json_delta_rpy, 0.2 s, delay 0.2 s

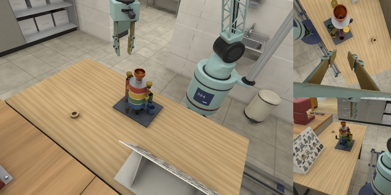R 494 -457 325, 0 0 -100, 83 -56 0, 52. Base. Camera 1132 42 774, -64 -32 -70, -54 83 11

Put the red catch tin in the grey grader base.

{"done": true}
